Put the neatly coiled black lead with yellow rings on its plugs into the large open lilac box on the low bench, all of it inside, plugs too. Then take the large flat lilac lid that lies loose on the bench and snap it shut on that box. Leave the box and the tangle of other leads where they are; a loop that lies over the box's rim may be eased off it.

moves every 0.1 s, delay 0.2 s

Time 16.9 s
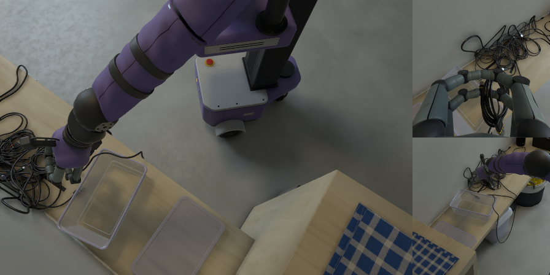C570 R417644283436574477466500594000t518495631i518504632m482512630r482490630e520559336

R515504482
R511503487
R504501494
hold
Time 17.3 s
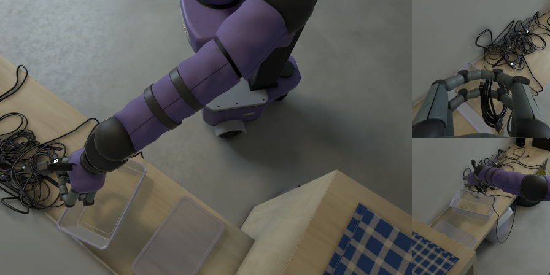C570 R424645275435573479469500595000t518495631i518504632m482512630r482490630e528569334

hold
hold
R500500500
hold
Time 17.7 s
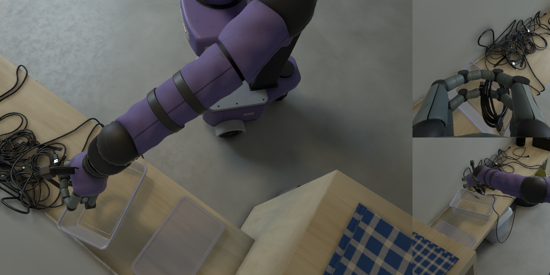C570 R425645275435573479469500595000t518495631i518504632m482512630r482490630e528570334

R500506500500501499500
R500513499501503498500
R499522498501506496500
R498529498501507495500
R498532498501508495500
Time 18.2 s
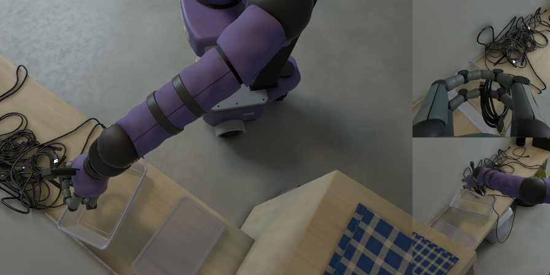C570 R425650274436575481472500596000t518495631i518504632m482512630r482490630e527575332

R499532498501508494500
R498530498501507495500
R498528498501506495500
R499526498500506496500
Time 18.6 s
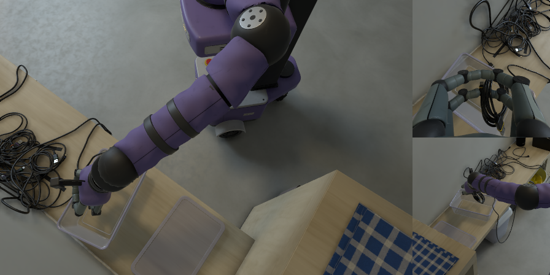C570 R424664274441580490484500599000t518495631i518504632m482512630r482490630e520587330

R499525498500505496500
R499524498500504496500
R498522498500504497500
R499519496500503497500
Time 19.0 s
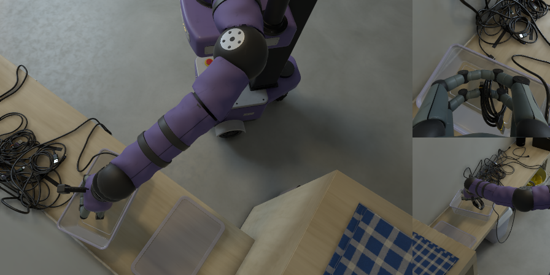C570 R423676273445584496492500600000t518495631i518504632m482512630r482490630e513595329

R498517496500502497500
R498517496500502498500
R498517496500502498500
R498515495500501498500
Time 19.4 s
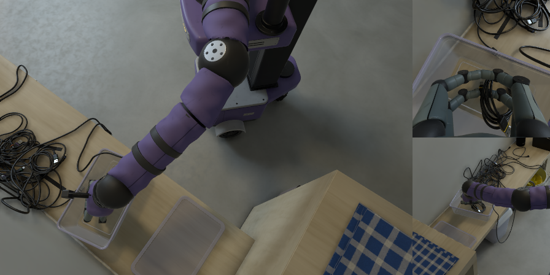C570 R423685271449586499497500600000t518495631i518504632m482512630r482490630e507602329

R498514496500501498500
R499509497t500510492i500482486m500484490r500516489
R500503499t500495497i500501495m500499496r500500496
Rt500482500i500519498m500514500r500484500
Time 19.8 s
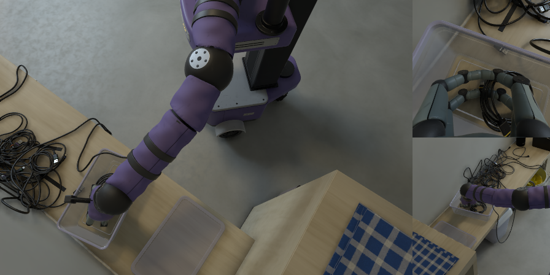C570 R422692270451587500499499600000t518495631i518504632m482512630r482490630e500607330

Rt500481501i500524500m500518501r500480501
Rt500482502i500522502m500518502r500481502
Rt500490501m500509501r500490501
Rr500497500
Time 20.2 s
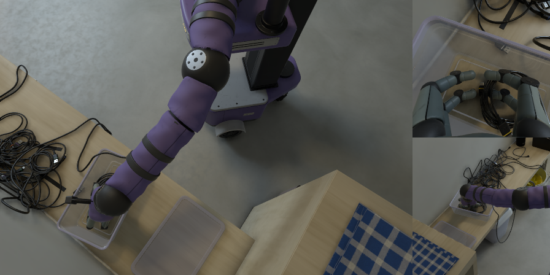C570 R422692269451587500499500600028t518477631i518522630m482525630r482476630e501607330

Rt500495502i500505502m500503502r500497502
R500498500t500493506i500510509m500508509r500492509
R500496500t500488513i500511514m500510514r500489515
R500496500t500491512i500507511m500508513r500490514
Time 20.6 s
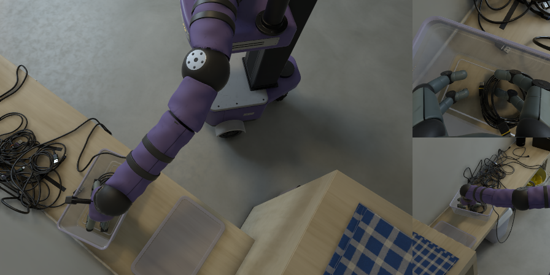C570 R422692269451587500499500600047t518468633i518531632m482532631r482469631e501607330

R500498501i500506507m500507510r500490511
R500499502t500496503m500510507r500486507
R499499502t500499501m500510505r500487505
R501498500r500488503
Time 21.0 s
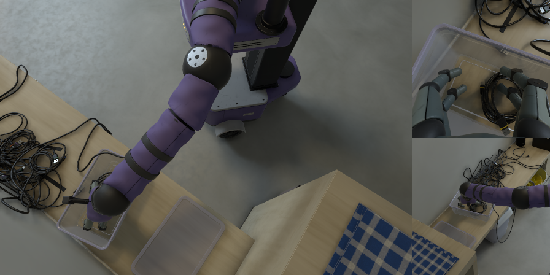C570 R422689269451587499499500600068t518458646i518542645m482540645r482462645e501605330

R500496500t500500499r500494501
R498496501t500499500m500498498r500498499
Rt500499500m500495497r500505497
Rr500507497
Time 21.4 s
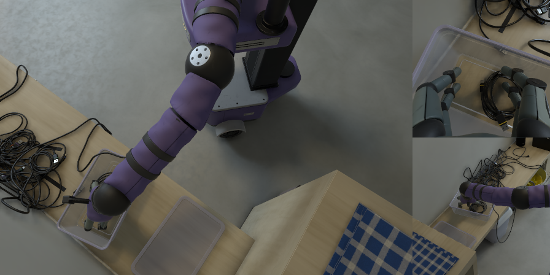C570 R423687269451587500499500600072t518457646i518544646m482550650r482448650e502604330

Rm500498498r500506497
R500499500m500499499
hold
R501499500
